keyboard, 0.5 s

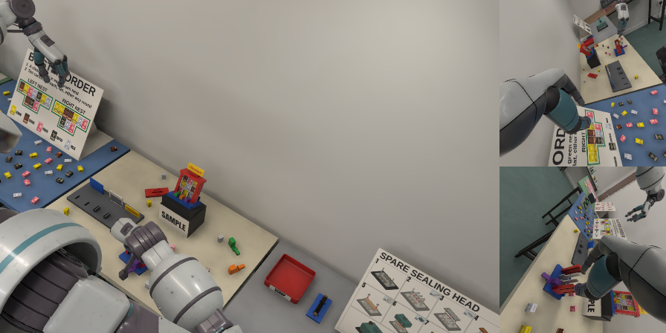R -158 1132 872, 22 89 39, -78 -8 62, 19, tips 22 31 153, 23 86 155, 8 54 92. L -543 946 1403, 0 100 0, -96 0 29, 16, tips 22 -32 153, 23 -84 154, 9 -54 93. Base. Camera 1274, 11 66 75, 99 -17 0

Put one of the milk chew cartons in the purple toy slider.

R> d14 f17 s17 k7 q27 j3
